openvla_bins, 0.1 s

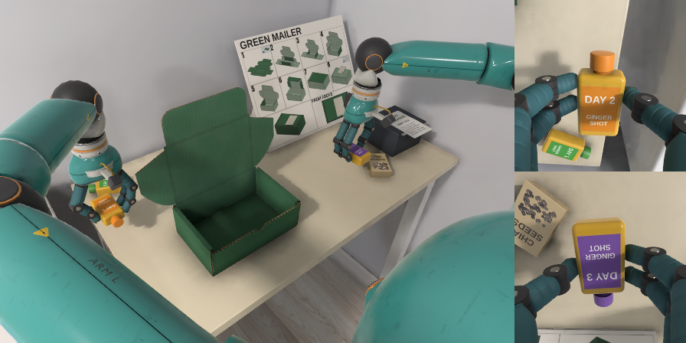R 232 -53 913, -2 77 63, -76 40 -51, 37, tips 0 -26 145, 12 28 146, -12 28 146. L -291 74 741, -3 77 64, -75 40 -53, 37, tips 0 27 145, 12 -27 146, -12 -27 146. Base. Camera 617, 2 -77 -64

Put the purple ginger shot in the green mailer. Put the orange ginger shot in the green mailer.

116 130 118 129 117 117 45 128 128 128 128 128 128 128 128 128 126 128 116 128 135 134 45 128 128 128 128 128 128 128 128 128 128 128 128
